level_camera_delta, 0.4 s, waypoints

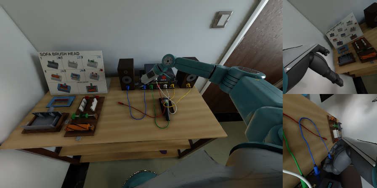R 19 418 468, -19 90 40, -90 0 -43, 10, tips 18 29 107, 18 64 108, 6 44 74. L -478 113 74, 0 100 0, 39 0 -92, 96, tips 15 12 123, 21 -106 124, 4 -106 125. Base. Head -23 47. Camera 531, 0 73 68, 100 0 0

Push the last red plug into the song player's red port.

R387539456502442502499t500500500i500500500m500500499 L500500500 B500500500 E501500
